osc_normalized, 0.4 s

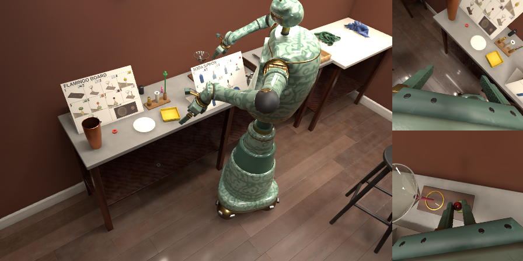R 436 -502 148, 50 -14 -85, -27 -96 0, 20. L 404 389 327, 55 -5 -83, -8 -100 0, 110. Base. Camera 139 1461 1289, 14 -71 -69, -97 -25 6

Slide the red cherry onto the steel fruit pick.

[-0.004, 0.000, -0.143, 0.000, 0.000, 0.000, 1.00, 0.000, 0.000, 0.000, 0.000, 0.000, 0.000, -1.00, 0.000, 0.000, 0.000]
